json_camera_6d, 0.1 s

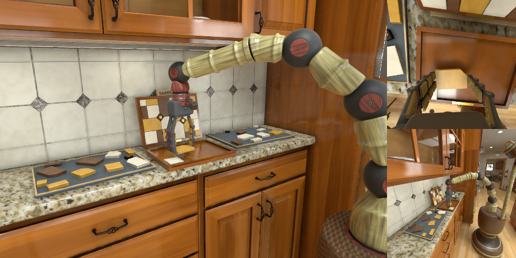R -46 63 1003, 2 97 24, 76 -17 63, 82. Base. Camera 351, -2 -97 -23
{"arm": {"position": [-0.046, 0.063, 1.003], "rotation": [-0.648, -0.170, 0.743, 0.762, -0.170, 0.625], "gripper": 0.082}, "base": [0.000, 0.000, 0.000]}

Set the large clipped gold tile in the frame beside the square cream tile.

{"arm": {"position": [-0.076, 0.067, 0.988], "rotation": [-0.561, -0.183, 0.807, 0.828, -0.143, 0.543], "gripper": 0.078}, "base": [0.000, 0.000, 0.000]}
